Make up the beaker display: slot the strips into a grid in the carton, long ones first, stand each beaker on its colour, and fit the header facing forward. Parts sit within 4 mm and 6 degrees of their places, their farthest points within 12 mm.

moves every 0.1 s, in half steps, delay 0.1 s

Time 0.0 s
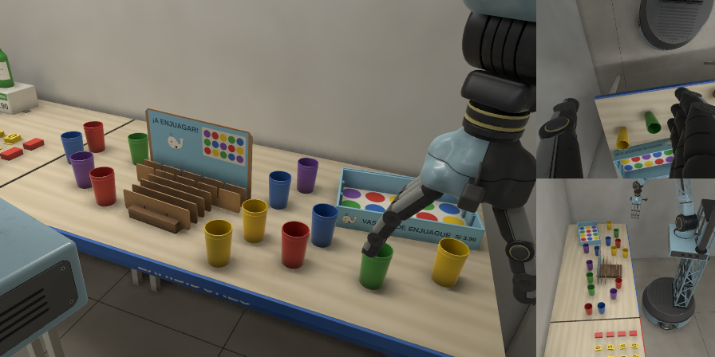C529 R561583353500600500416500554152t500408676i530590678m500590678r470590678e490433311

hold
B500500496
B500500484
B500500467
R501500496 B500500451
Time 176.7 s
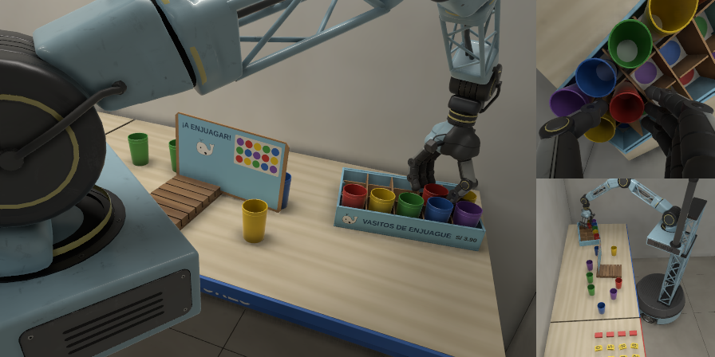C529 R610621468498600503447497585061t500458675i530541678m500542678r470541678e548493390

R449430508
R421436511i500501500r500501500
R402448510
R394456509
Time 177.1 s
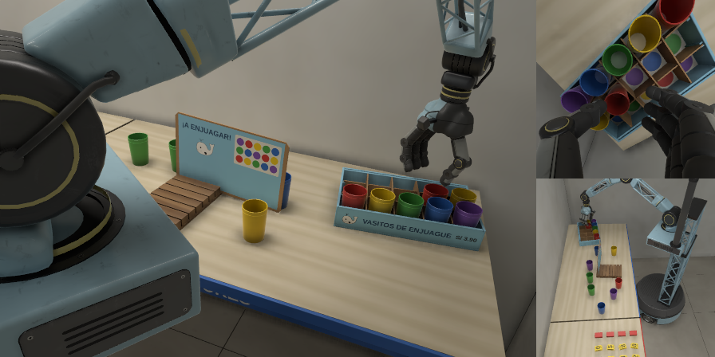C529 R601608469498600503447496585062t500456676i530541678m500542678r470541678e542479389

R392462510
R391464512t500499500i500501500m500501500r500501500
R390468510498500501500
R390470510r500501500
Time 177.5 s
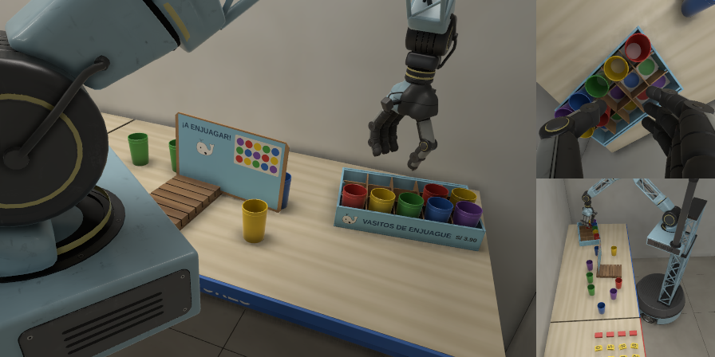C529 R577599471498600503447497585063t500456676i530542678m500542678r470542678e529461389

R390472510
R390472510i500501500m500501500r500501500
R388474509
R387476507t500499500i500502500r500501500
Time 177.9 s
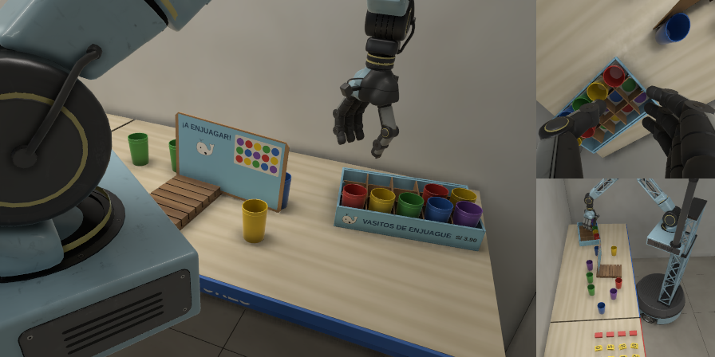C529 R555594473498600502447497585064t500455676i530542678m500543678r470542678e517451390

R387478507i500501500r500501500
R389478506499500498500
R387478504
R386480503t500499500i500501500m500501500r500501500
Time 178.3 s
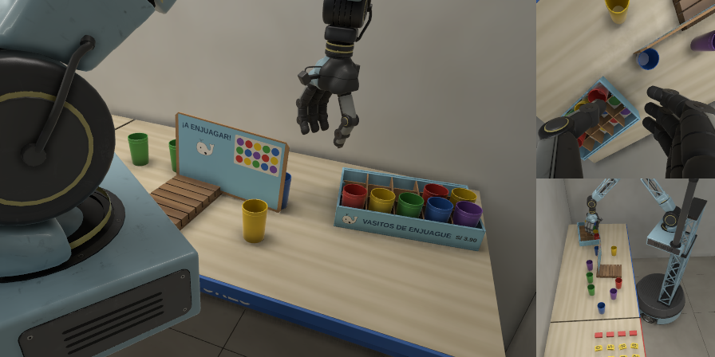C529 R532589475499600502447498585065t500455676i530543678m500543678r470543678e505442391

R388482502
R389484500t500498500m500502500r500502500
R388484499498500501500i500501500
R385484498r500501500
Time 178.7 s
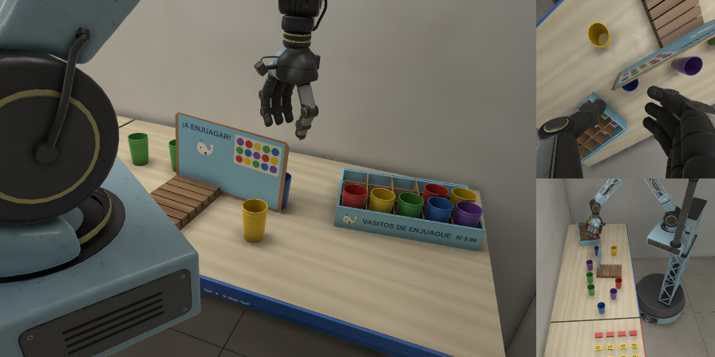C529 R510586475499600502447498585067t500454676i530544678m500544678r470544678e494436391

R385486498
R387490497i500501500r500501500
R387492497
R386494500t500499500i500501500m500501500
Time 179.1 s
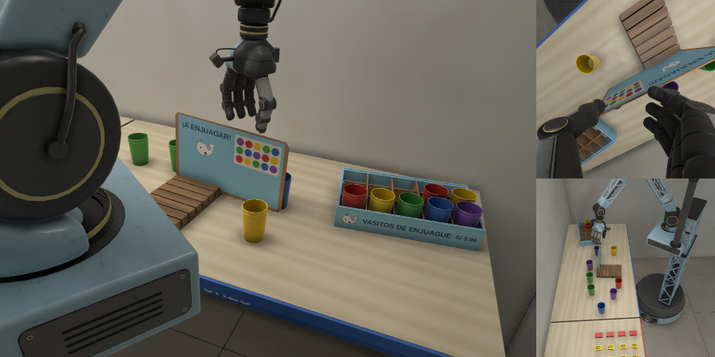C529 R487583474499600502447498585068t500453676i530545678m500545678r470545678e483432392

R385498501i500501500
R384504504
R386508506
R387512510t500499500i500501500m500501500r500501500
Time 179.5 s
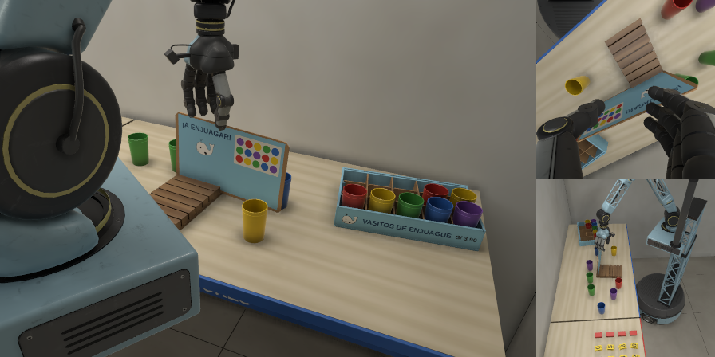C529 R464583475499600501447498585069t500453676i530545678m500545678r470545678e472431395

R388516511500500500500
R388522514i500501500
R389526516t500499500r500501500
R391530519500500500500t500498500i500501500m500501500
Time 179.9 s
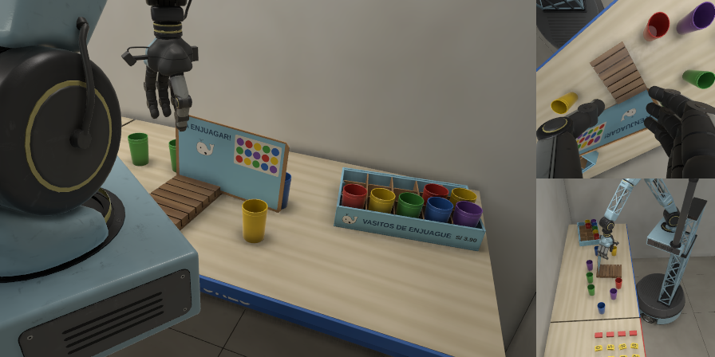C529 R441587477500600501447499585070t500452676i530546678m500546678r470546678e462433402

R394534522r500501500
R395536524i500502500m500502500r500502500
R397540525500500500500
R398542527m500501500r500501500
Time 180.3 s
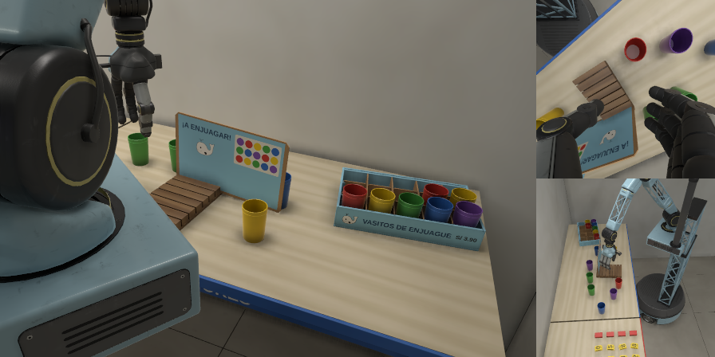C529 R420594481500600501447499585073t500451676i530547678m500547678r470547678e451440412

R399546525
R399548525t500499500m500501500r500501500
R399548525
R402550526
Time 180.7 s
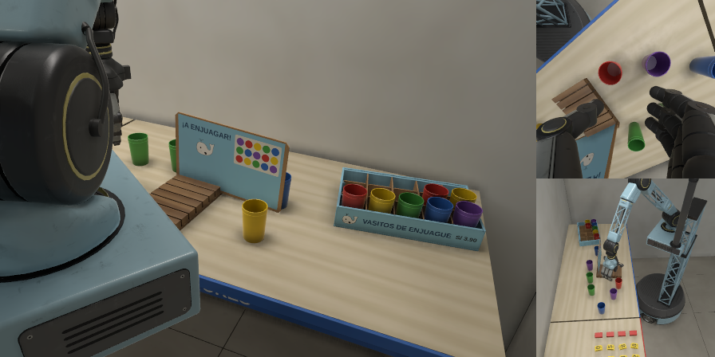C529 R402602486500600500447500585073t500451676i530548678m500547678r470548678e442447419

R409552525
R424550521500500500500
R449544513
R474534506
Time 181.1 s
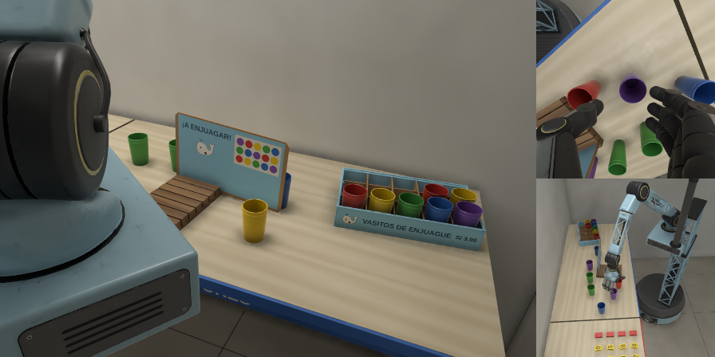C529 R383612491500600500447501585074t500450676i530548678m500548678r470548678e429458428

R493520501
R500506500
hold
hold
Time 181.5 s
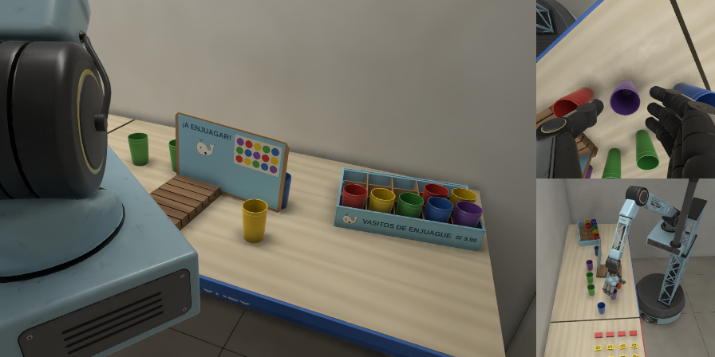C529 R380617492500600500447500585074t500450676i530548678m500548678r470548678e426462430

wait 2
R502510499t500501500m500499500r500499500
R503522497t500502500i500498500m500498500r500498500
R503528497i500499500m500499500r500499500
R502526499t500505500i500497500m500498500r500498500
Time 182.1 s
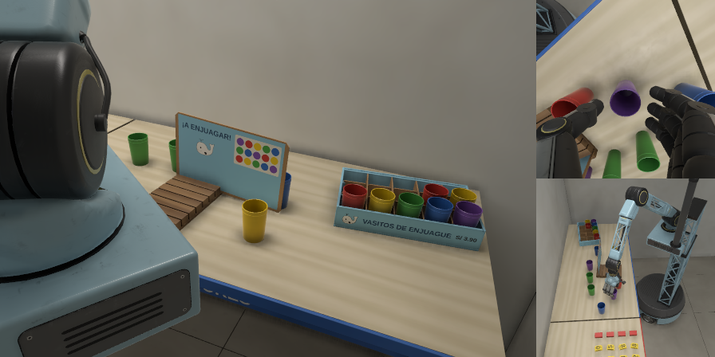C529 R380619492500600500447500585073t500451676i530547678m500547678r470548678e426463431

R502522499t500503500m500497500r500497500
R502522499t500505500i500494500m500494500r500494500
R500514500t500507500i500492500m500491500r500491500
Rt500510500i500490500m500489500r500489500
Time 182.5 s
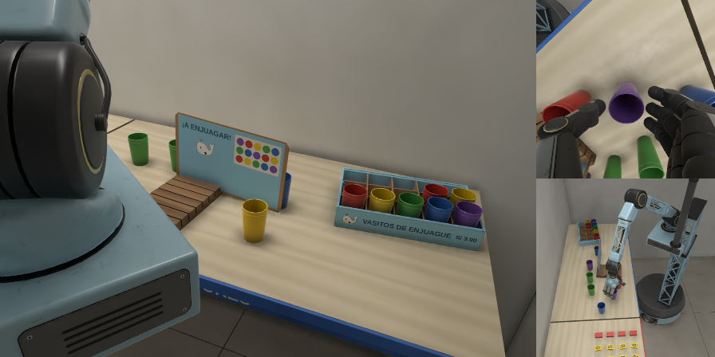C529 R381624492500600500447500585066t500454676i530544678m500544678r470544678e425466433

Rt500502500i500499500m500499500r500499500
Rt500506499i500498500m500498500r500498500
Rt500508498i500497499m500496499r500497499
R500490500t500509498i500495499r500495499
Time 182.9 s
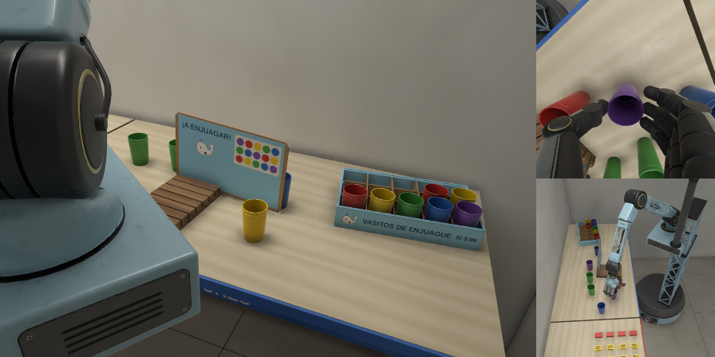C529 R380625492500600500447500585053t500462676i530538678m500538678r470537678e425467433

R500474500i500496500m500494499
R512452505i500497500m500493499r500497500
R533434515t500506499m500492499
R558426527i500498500m500491499r500498500
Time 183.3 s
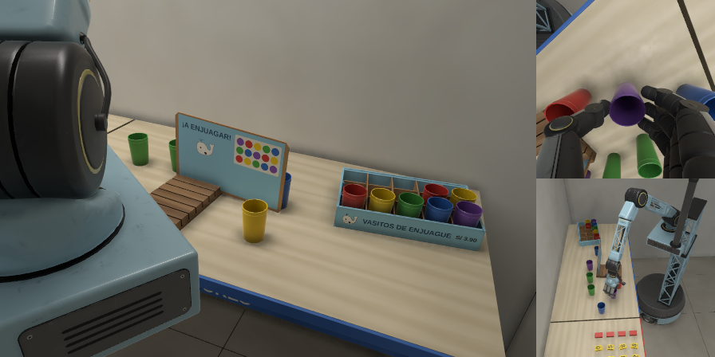C529 R382619492500600500447500585050t500465675i530533677m500538678r470533677e428462430

R578430539e570468487
R591440545
R596448548
R595450549
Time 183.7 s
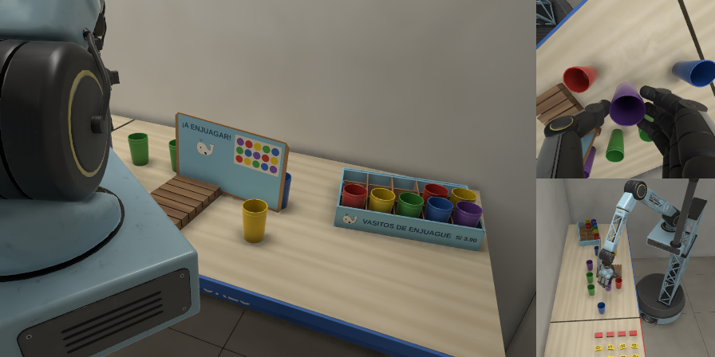C529 R397606500500600500447500585050t500465675i530531677m500538679r470531677e442456428

R597452550
R600458550
R602462546
R602464543
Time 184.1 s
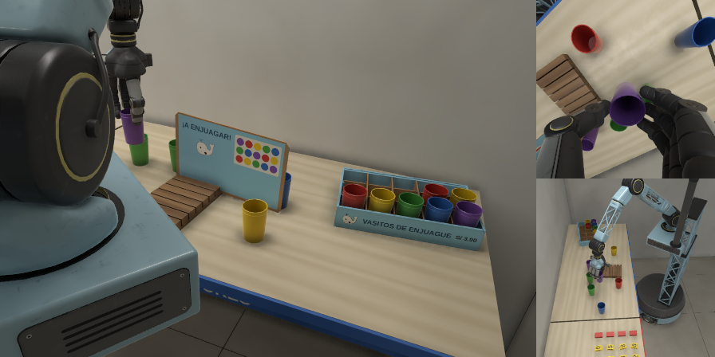C529 R417596510500600500447500585050t500465675i530531677m500538679r470531677e454455427

R606466538
R609470529
R611474523
R617478513
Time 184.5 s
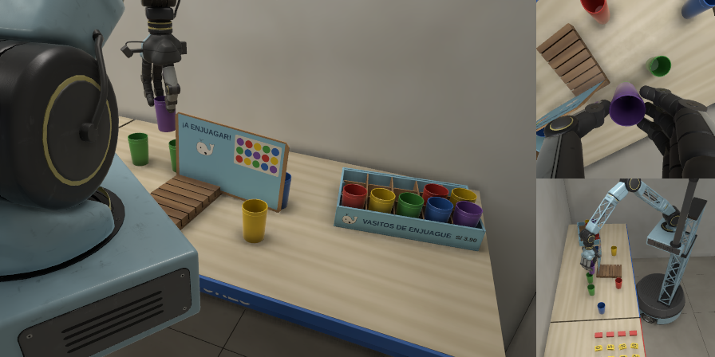C529 R438590518500600500447500585050t500465675i530531677m500538679r470531677e465455425

R619482506
R620488498
R618494489
R616498480
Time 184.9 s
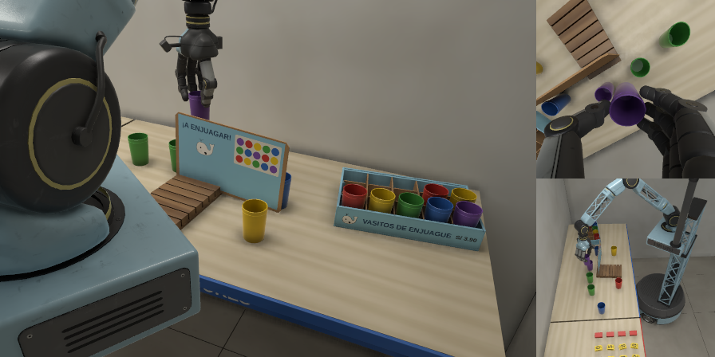C529 R459587519500600500447500585050t500465675i530531677m500538679r470531677e473455423

R615502473
R613506467
R612508463
R611512459
